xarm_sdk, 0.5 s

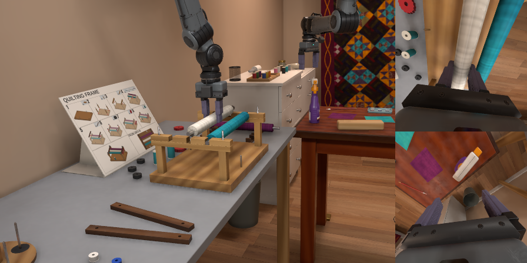R 380 -430 1037, 0 0 -100, 0 100 0, 94. L 76 417 966, -1 0 -100, -87 -50 1, 35. Base. Camera -933 1165 1262, 80 -54 -26, -57 -82 -6
right.set_servo_cartesian([380.1, -429.6, 1036.6, 179.8, 0.0, -180.0])
right.set_gripper_position(850)
left.set_servo_cartesian([76.4, 417.2, 965.7, 179.7, 0.1, -60.1])
left.set_gripper_position(317)
base.move(0.0, 0.0, 0.0)

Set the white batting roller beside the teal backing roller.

right.set_servo_cartesian([380.2, -429.5, 1036.5, 179.8, 0.0, -180.0])
left.set_servo_cartesian([77.5, 418.4, 956.3, 179.7, 0.1, -60.1])
left.set_gripper_position(227)
base.move(0.1, 0.3, 0.0)
